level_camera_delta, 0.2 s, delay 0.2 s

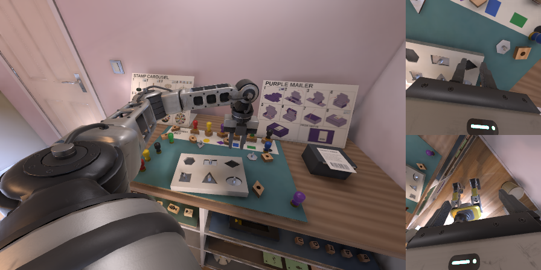R 303 43 -42, 0 100 0, 64 0 -76, 110. L 128 334 406, 0 100 0, 99 0 -13, 32. Base. Head 50 35. Camera 437, 0 57 82, 100 0 0

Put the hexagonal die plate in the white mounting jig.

R500500500 L581506523500501500500 B500500500
